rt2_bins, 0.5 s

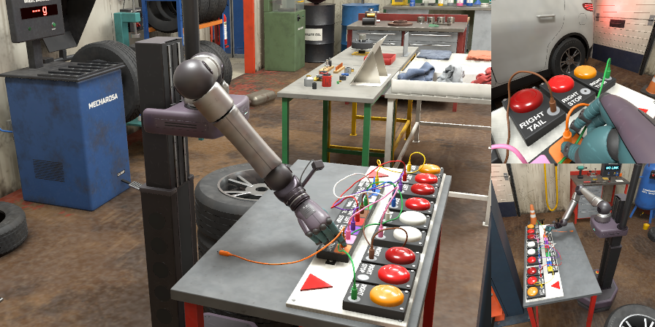R 555 -251 58, 57 24 -78, 50 -86 10, 0, tips 16 37 125, 17 58 126, 7 45 63, -10 43 56, -22 42 51. Base. Camera 877 -1640 764, -37 87 -33, 92 38 -2

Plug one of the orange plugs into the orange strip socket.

0 130 127 133 144 137 128 224 125 99 137 123 157 137 128 127 134 128 126 136 128 127 131 128 128 128
